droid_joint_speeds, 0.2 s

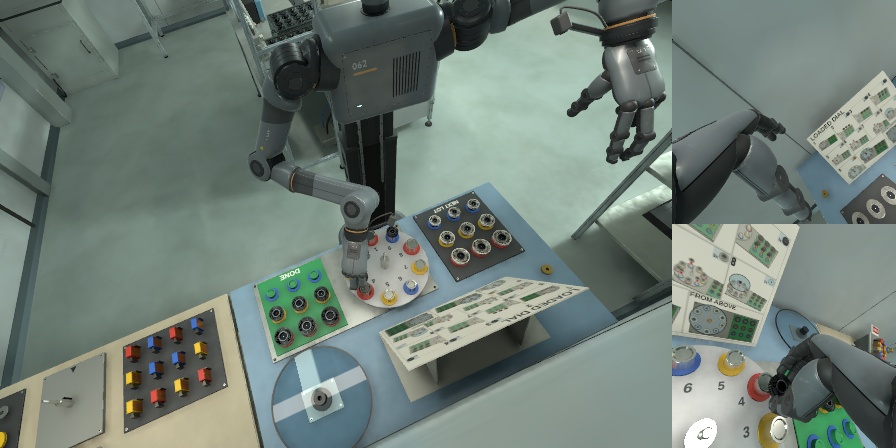R joints -1 34 -41 119 -12 -85 77, 458 -191 79, 0 0 -100, 88 -47 0, 31, tips 17 22 124, 26 69 125, 6 68 125, -13 42 57. L joints 70 99 -41 112 -87 78 -144, 501 252 491, 0 0 -100, -100 0 0, 96, tips 17 13 122, 29 -106 123, 6 -107 125, -13 -40 67. Torso joints 849. Base. Camera 829 -240 932, -55 2 -83, 24 96 -14

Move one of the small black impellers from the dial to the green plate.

[-0.62, 0.54, 0.48, 0.30, 0.23, 0.58, -0.15, 0.83, 0.000, 0.000, 0.000, 0.000, -0.001, -0.005, 0.000, 0.000, 0.000, 0.000, 0.000, 0.000, 0.01, -0.01, 0.00, 0.01, -0.01, 0.01, 0.01, 0.00, 0.000, 0.000, 0.000, 0.000, 0.000, 0.000, 0.000, 0.000, 0.000, 0.000, 0.000, 0.000, 0.001, 0.000, 0.000, 0.00]
